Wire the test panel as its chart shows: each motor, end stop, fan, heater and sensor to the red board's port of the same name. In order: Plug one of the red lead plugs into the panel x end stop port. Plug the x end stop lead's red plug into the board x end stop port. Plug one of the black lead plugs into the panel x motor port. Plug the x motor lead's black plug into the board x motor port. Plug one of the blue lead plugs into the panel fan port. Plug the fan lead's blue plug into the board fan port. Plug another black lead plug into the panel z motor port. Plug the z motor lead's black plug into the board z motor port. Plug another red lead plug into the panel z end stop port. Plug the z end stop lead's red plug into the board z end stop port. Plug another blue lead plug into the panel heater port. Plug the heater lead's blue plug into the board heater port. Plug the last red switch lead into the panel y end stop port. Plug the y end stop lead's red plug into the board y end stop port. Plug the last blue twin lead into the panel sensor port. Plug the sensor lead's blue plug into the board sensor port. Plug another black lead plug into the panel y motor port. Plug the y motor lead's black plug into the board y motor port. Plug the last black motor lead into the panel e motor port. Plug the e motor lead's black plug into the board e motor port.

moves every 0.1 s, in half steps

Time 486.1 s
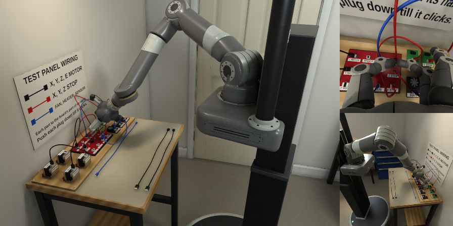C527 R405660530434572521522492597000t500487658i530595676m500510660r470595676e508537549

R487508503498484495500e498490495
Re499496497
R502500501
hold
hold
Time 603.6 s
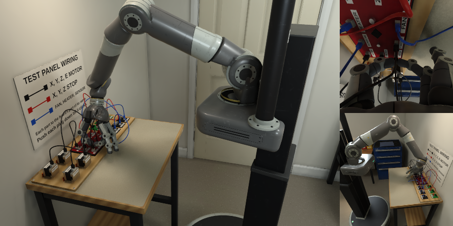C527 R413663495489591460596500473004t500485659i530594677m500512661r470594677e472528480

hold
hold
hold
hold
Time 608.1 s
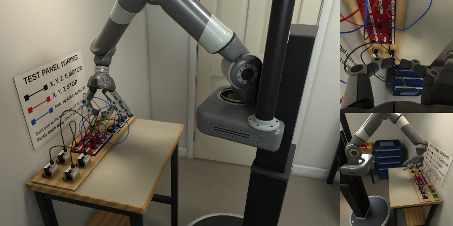C527 R423631503490594467596500473016t500479658i530625657m500519660r470624657e490504473

R579438491514500491500
R590454479514498489500
R595468473516498486500
R598482467516498486500
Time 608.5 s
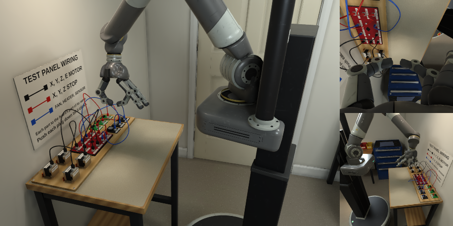C527 R443617500497597478596497473016t500479658i530625657m500519660r470624657e507491465

R600492464518498487500
R599504461518498487500
R594512461518498487500
R581514465515498488500
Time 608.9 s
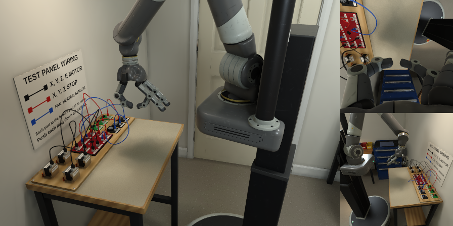C527 R464618491505599490596493473016t500479658i530625657m500519660r470624657e524483460

R564510472512498490500
R543508482508498493500
R528506490505500496500
hold
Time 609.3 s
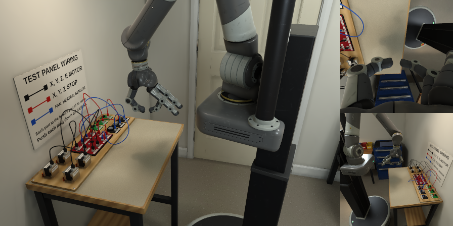C527 R475619487509599497596490473016t500479658i530625657m500519660r470624657e531480460

R503500499501500498500
hold
hold
hold
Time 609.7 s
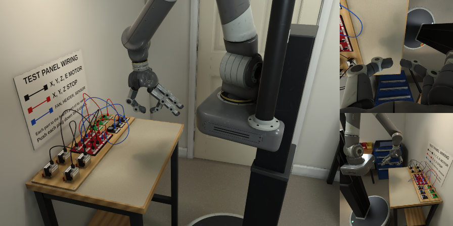C527 R475619487510599497596489473016t500479658i530625657m500519660r470624657e531480460

hold
hold
hold
hold
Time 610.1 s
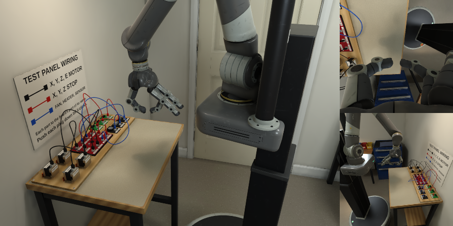C527 R475619487510599497596489473016t500479658i530625657m500519660r470624657e531480460

hold
hold
hold
hold
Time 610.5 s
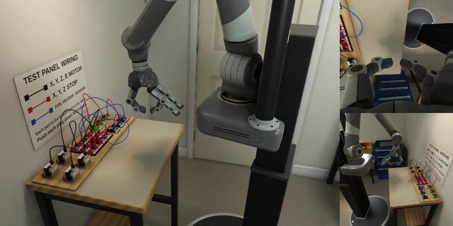C527 R475619487510599497596489473016t500479658i530625657m500519660r470624657e531480460

done
